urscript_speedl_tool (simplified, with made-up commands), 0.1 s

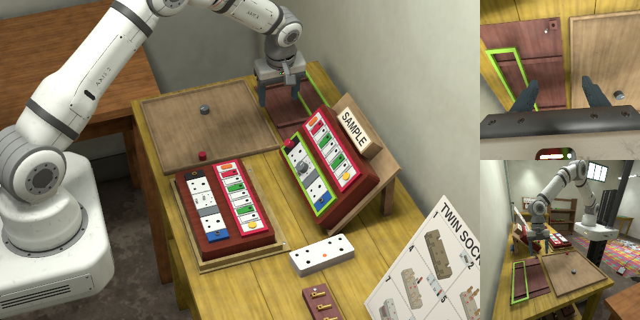R 27 1135 1540, -6 98 19, -96 0 -28, 70. Base. Camera 1225, -4 65 76, 100 6 0

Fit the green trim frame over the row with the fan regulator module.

speedl(in_tool([-0.143, -0.232, 0.062, 0.00, -0.18, 0.00]), a=5)
rq_move(93)
set_base([0.000, 0.000, 0.00])
